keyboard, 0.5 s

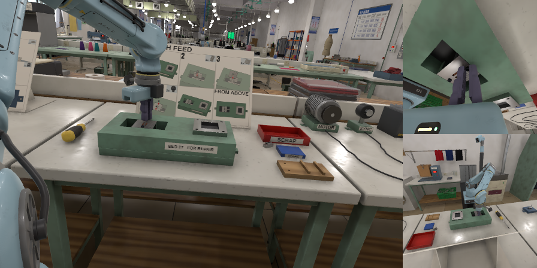R -136 220 681, 0 100 0, 49 0 87, 7. Base. Camera 298, 3 36 93, 100 -8 0

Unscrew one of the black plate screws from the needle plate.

> a4 q63 x7
